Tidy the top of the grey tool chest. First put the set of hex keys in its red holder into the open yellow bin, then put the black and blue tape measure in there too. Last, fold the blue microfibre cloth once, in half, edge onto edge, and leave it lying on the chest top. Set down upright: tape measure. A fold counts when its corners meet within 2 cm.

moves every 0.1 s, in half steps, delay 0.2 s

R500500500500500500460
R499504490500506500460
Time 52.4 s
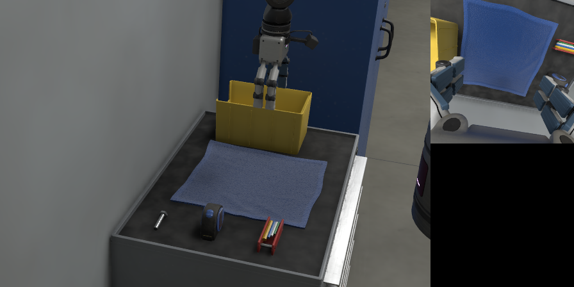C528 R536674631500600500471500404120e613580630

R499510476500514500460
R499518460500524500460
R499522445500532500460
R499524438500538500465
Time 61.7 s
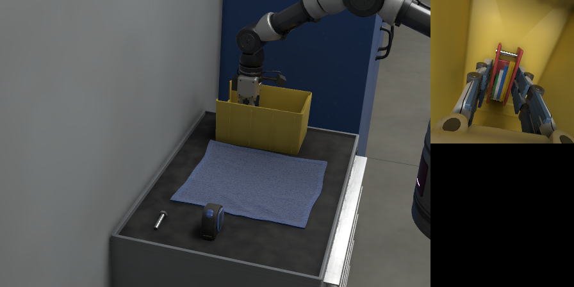C528 R529726696500600500472500404045e593620665

hold
hold
hold
R500474500
R500444500
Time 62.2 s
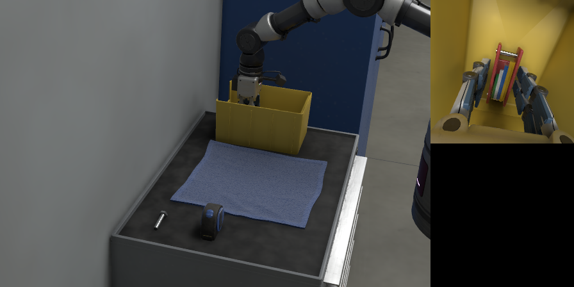C528 R529726696500600500472500404050e593620665

R500412500
R501400498
R499388494
R497394486500498500512
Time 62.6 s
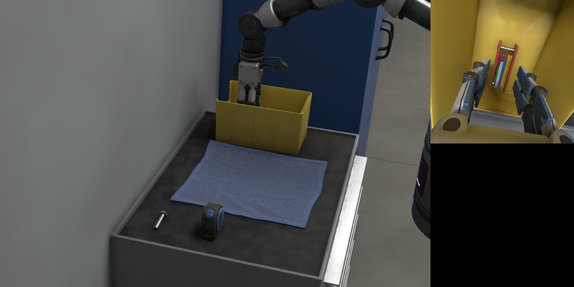C528 R529713696500600500472500404050e595614664

R492416464500488500500
R487446440500478500500
R483476417500468500500
R481494406500464500500
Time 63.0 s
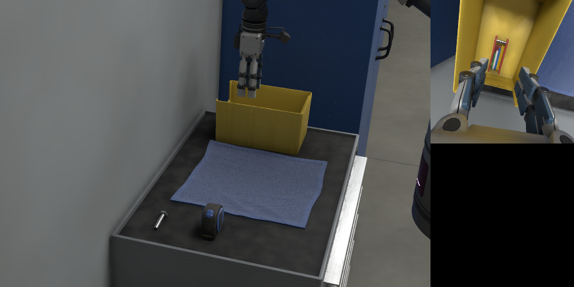C528 R528693691499600500478500402060e599603660

R481502399497462501500
R479502397497462501500
R480504396499462502500
R479502397499462502500
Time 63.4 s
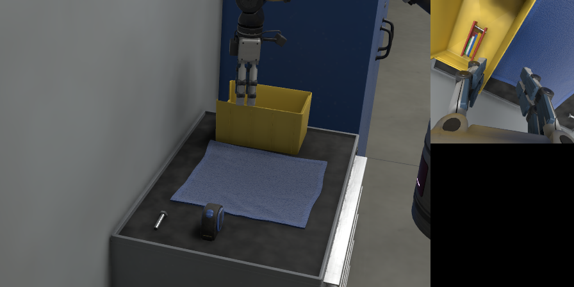C528 R524691671499600499504499400062e599599651

R481502399499462502500
R480502400497462501500
R479504397497462501500
R479502397498462503500
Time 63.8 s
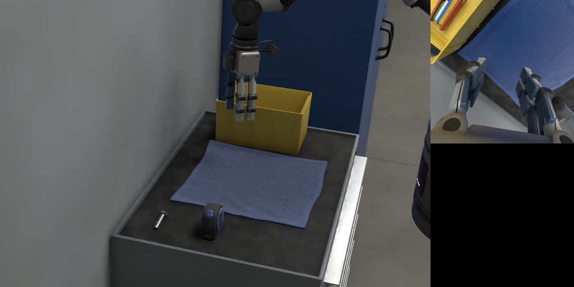C528 R520692650498600499531499405062e597598641

R479502397498462503500
R481502399499462502500
R479504397497462501500
R479504397497462501500
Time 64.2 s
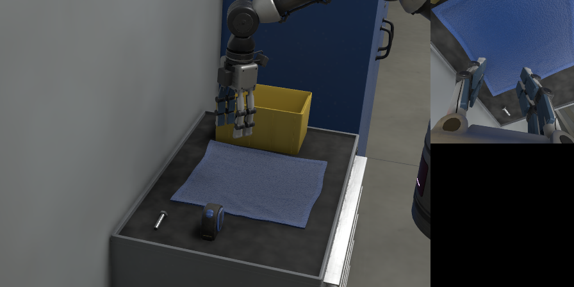C528 R515692628497600497556499417062e595600631

R481504399499464502500
R481504399498462503500
R478510402498462503500
R480520407499462502500
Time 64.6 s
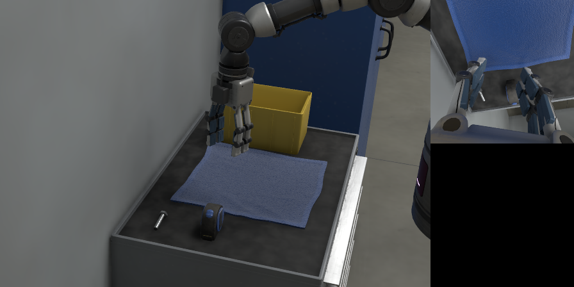C528 R511693607498600496577499436062e591606620

R482534416499464502500
R484544427499466502500
R487544445499472502500
R490536463499480502500
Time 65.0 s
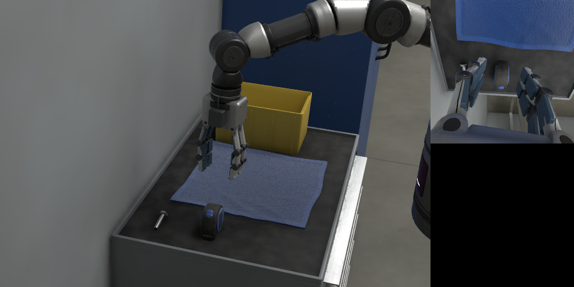C528 R507698588498600495591500459062e588617611

R496520483497490501500
hold
R500500500
hold
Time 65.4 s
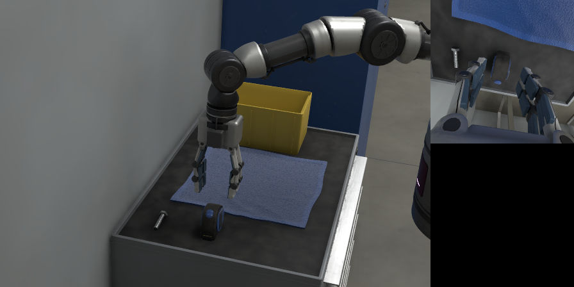C528 R506704581498600494596500471062e585627606

hold
R503500499500504500500
R503500499500506500500
hold
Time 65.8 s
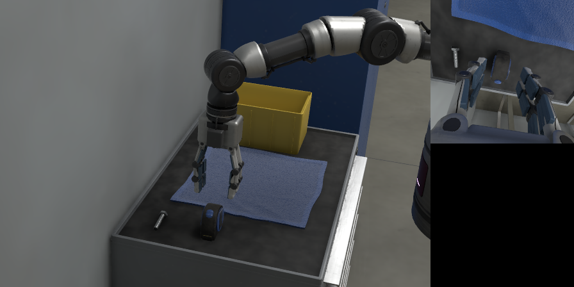C528 R506704581498600493595500470062e585627606

hold
R496524495499498502500
R495550490496496502500
R492570486494494501500
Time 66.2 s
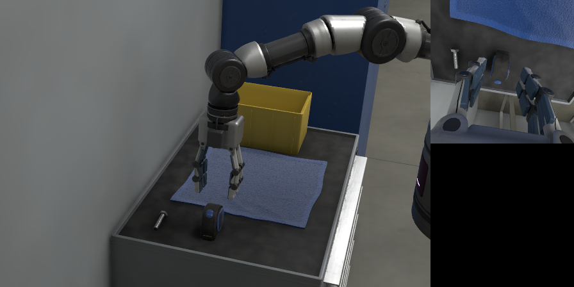C528 R506705581498600493595500468062e585626606

R490568486494494501500
R490558489
R495542490
R498524492
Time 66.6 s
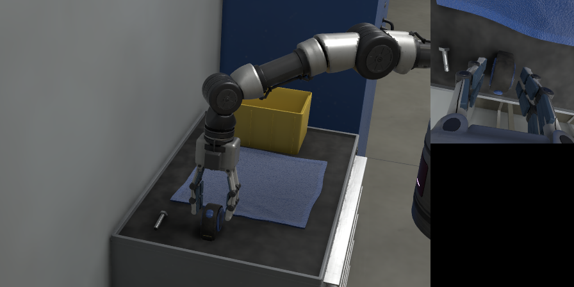C528 R504718578497599490596500472062e584635606

R499508497
hold
R499500502500498500460
R500500500500498500460
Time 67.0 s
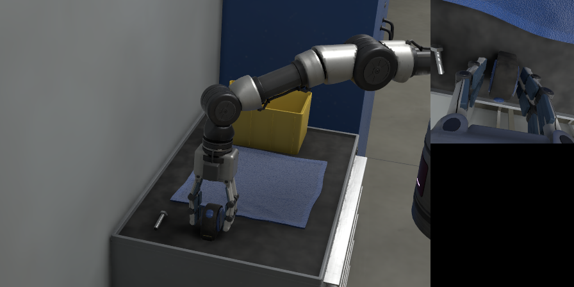C528 R504723577497599490596500472062e583641605

R500500500500500500460
R500498500500500500460
R500500500500500500460
R500502500500500500460
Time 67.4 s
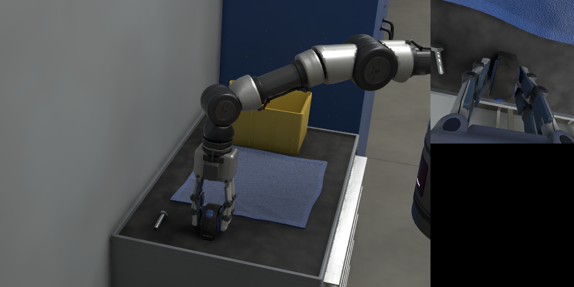C528 R504722577497599490596500472046e583641605

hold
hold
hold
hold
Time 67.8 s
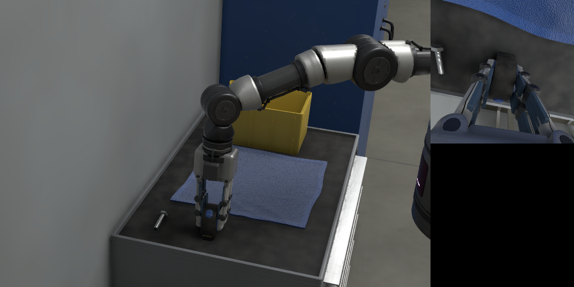C528 R504722577497599490596500472032e583641605

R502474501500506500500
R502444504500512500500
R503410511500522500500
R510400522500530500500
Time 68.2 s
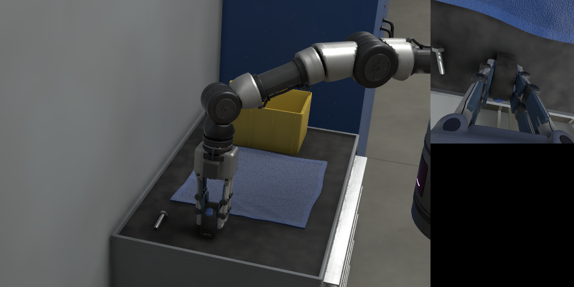C528 R504720577497599490595500470032e583639605

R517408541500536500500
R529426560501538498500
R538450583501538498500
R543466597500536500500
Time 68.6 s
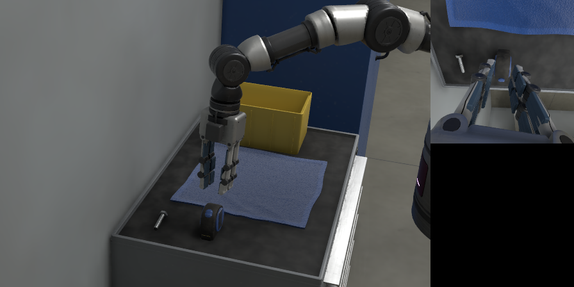C528 R506701583494599491586500450031e587620608

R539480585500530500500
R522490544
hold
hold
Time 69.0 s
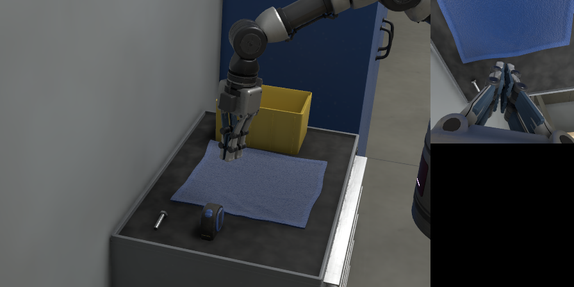C528 R514694601492599492572500431000e595601617

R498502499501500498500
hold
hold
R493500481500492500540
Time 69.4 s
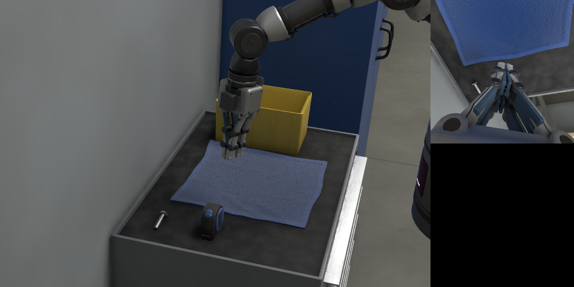C528 R514694601493599492572500430000e595601617

R483502463501482498540
R475510445503472499540
R472522435504466498540
R473534436503464499540
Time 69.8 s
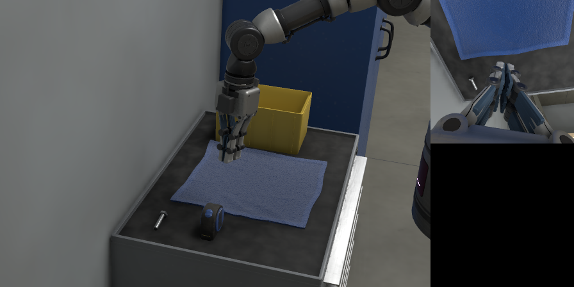C528 R512694596494600492577500437006e593603616

R476542443503464499540
R481540458501472498536
R487532471500480500500
R494518487500490500500
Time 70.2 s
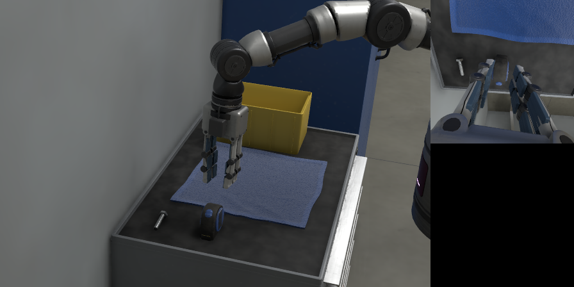C528 R507701584497600494591500458040e588618609

hold
hold
hold
R496524495500498500500
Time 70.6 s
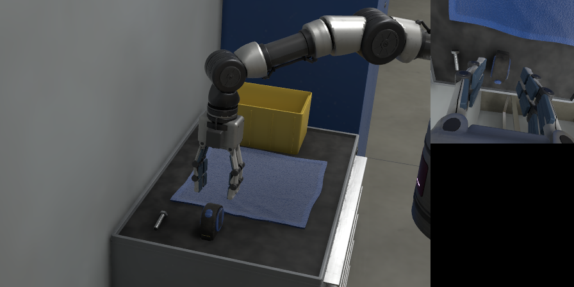C528 R506704581498600494593500464063e585627606

R492550490500496500500
R491570485500494500500
R491570485499494502500
R494558487
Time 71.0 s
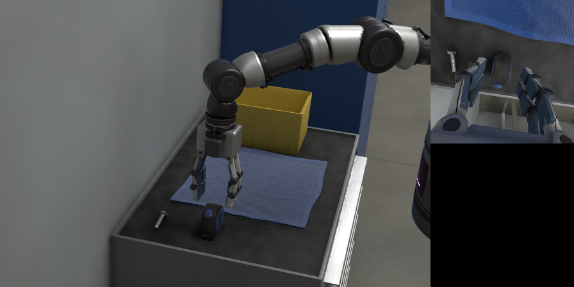C528 R505711580498600494594500466063e584631606

R495544490
R496524495500500500500
hold
hold
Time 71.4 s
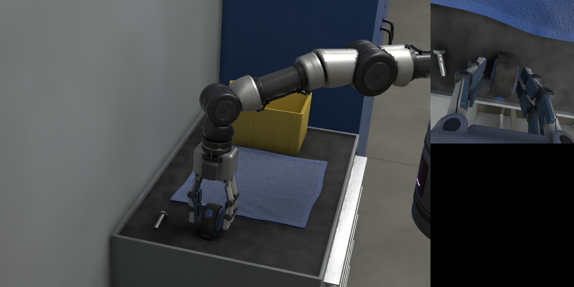C528 R504722577498600493595500468063e583644604

R500500500500500500460
R500500500500500500460
R500500500500500500460
R500500500500500500460
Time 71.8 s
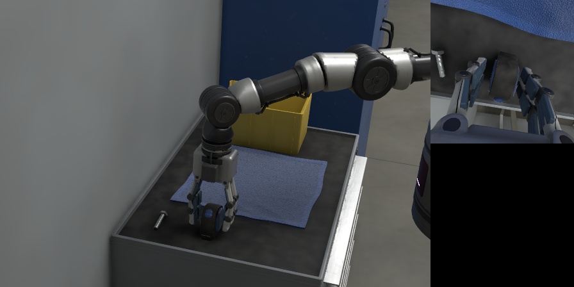C528 R504723577498600493595500468060e583646604

R500500500500500500460
R500500500500500500460
hold
R500500500
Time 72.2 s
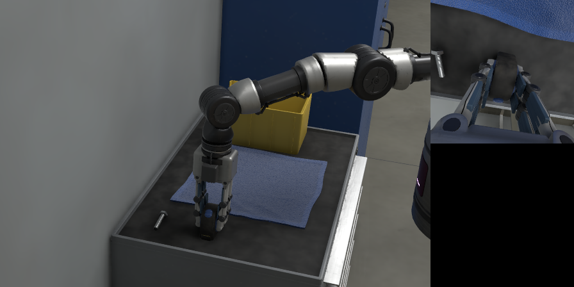C528 R504723577498600493595500468032e583646604

hold
hold
R499474502500506500500
R501444506500512500500
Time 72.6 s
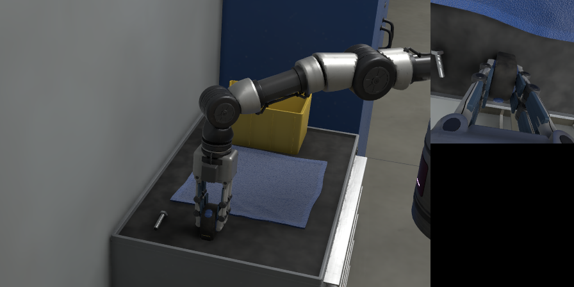C528 R504723577498600493595500468032e583646604

R504410512500520500500
R511396521500530500500
R519402542500536500500
R529422563500538500500
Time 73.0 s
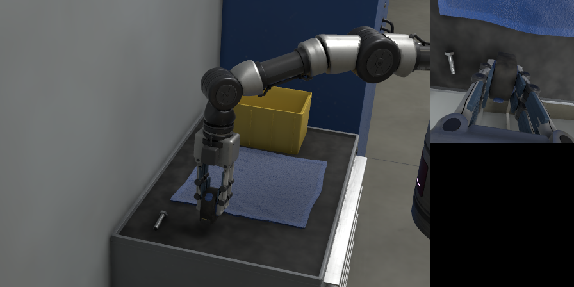C528 R504710579497600494591500458032e584636605

R540448584500536500500
R544464596500536500500
R547474602501536498500
R547476602501534498500
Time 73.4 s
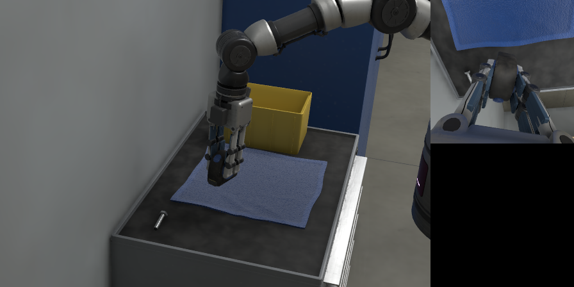C528 R511696593495600494576500435032e590611611

R547476602501534498500
R547474602501534498500
R547474602501534498500
R547474602501536498500
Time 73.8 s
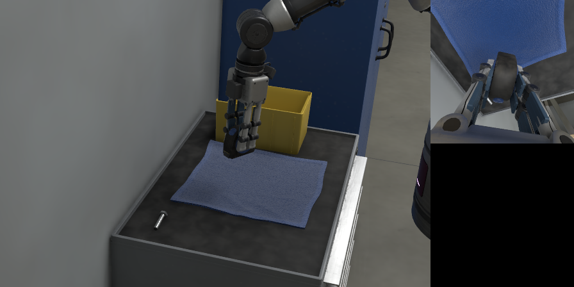C528 R520691614494600496557500418032e598595622

R546476601500536500500
R547476602500534500500
R547476602501534498500
R547478602501536498500
